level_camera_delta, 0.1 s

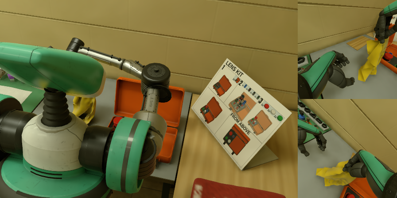R -247 733 1083, 0 100 -4, 10 4 99, 0, tips 11 54 121, 21 43 123, 0 55 127, -12 47 122, -27 49 109. L -381 817 1128, 54 78 -33, -55 2 -84, 49, tips 15 -15 124, 21 -79 126, 4 -79 125, -13 -79 122, -27 -82 109. Base. Camera 950, 3 60 80, 100 -5 0

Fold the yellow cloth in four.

R500500500500500500500t508528482i497483490m505485492r500500500l500500500 L509495489494484494501t500500500i500500500m500500500r500501500l500500500 B500500500
